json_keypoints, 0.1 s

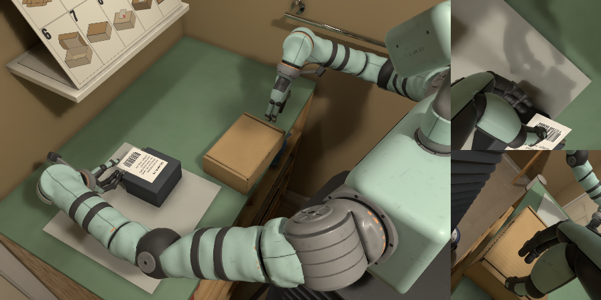R 414 -136 947, 0 0 -100, -19 98 0, 31, tips 13 18 105, 18 61 105, 4 61 105. L 601 293 903, 22 -96 -17, 4 -17 99, 31, tips 13 -18 105, 18 -61 106, 4 -61 105. Base. Camera 4 512 1695, 43 -46 -77, -70 -71 3
{"right": {"points": [414.2, -135.7, 1067.2, 419.2, -160.6, 947.3, 409.5, -110.8, 947.2], "thumb": [12.6, 17.5, 104.5], "index": [17.5, 61.2, 105.4], "middle": [3.8, 60.5, 105.2]}, "left": {"points": [574.9, 408.7, 924.1, 601.9, 289.1, 928.5, 599.9, 297.6, 878.4], "thumb": [12.9, -17.7, 104.5], "index": [17.9, -61.1, 105.6], "middle": [3.5, -61.3, 105.5]}, "base": [0.0, 0.0, 0.000]}

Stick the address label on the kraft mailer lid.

{"right": {"points": [414.2, -135.6, 1067.3, 419.3, -160.7, 947.3, 409.6, -110.5, 947.3], "thumb": [12.8, 17.2, 104.8], "index": [17.5, 60.4, 105.5], "middle": [3.8, 60.7, 105.3]}, "left": {"points": [578.7, 395.9, 923.5, 605.7, 276.3, 928.1, 603.7, 284.8, 877.8], "thumb": [13.1, -17.7, 104.8], "index": [17.9, -61.3, 105.6], "middle": [3.5, -61.1, 105.6]}}
